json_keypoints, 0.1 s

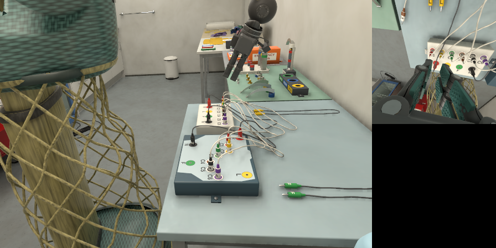R 576 -18 182, -33 26 -90, -46 -88 -9, 19. Base. Camera 290 -896 424, 10 90 -43, 99 -15 -7
{"arm": {"points": [616.0, -49.6, 290.7, 584.9, -0.5, 183.9, 566.9, -35.1, 180.4]}, "base": [0.0, 0.0, 0.000]}

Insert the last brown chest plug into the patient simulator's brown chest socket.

{"arm": {"points": [667.9, -23.5, 273.8, 623.6, 32.3, 175.3, 604.3, -1.5, 172.5]}}
